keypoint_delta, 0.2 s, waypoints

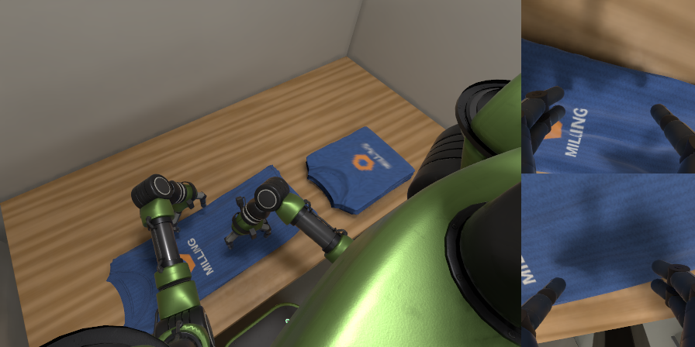R -16 867 352, 1 100 0, 91 -1 42, 95, tips 0 -57 146, 12 56 147, -12 55 147. L -206 866 429, 0 100 -1, 69 1 72, 95, tips 0 57 146, 12 -56 147, -12 -55 147. Base. Camera 1769, 2 82 57, 100 -3 0

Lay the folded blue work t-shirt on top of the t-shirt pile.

R480508474501499485497501512t500499500i500502500m500502500 L524509513513499496490501507t500501500i500498500m500498500 B500500500
